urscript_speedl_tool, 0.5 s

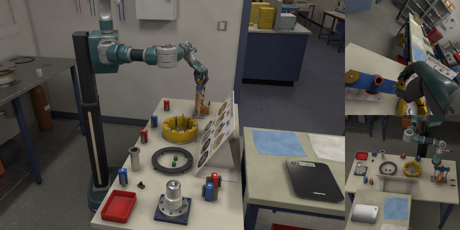R 170 563 1522, -1 100 -2, 88 0 -48, 21, tips 15 26 124, 24 60 126, 7 63 126, -10 42 56, -22 41 51. Base. Camera 1601, 0 46 89, 100 0 0

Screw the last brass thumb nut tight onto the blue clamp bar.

speedl(in_tool([0.009, -0.001, 0.000, 0.00, -0.01, -0.02]), a=5)
rq_move(238)
set_thumb([0.000, 0.000, 0.000])
set_index([0.000, 0.000, 0.000])
set_middle([0.000, 0.000, 0.000])
set_ring([0.000, 0.000, 0.000])
set_little([0.000, 0.000, 0.000])
set_base([0.000, 0.000, 0.000])
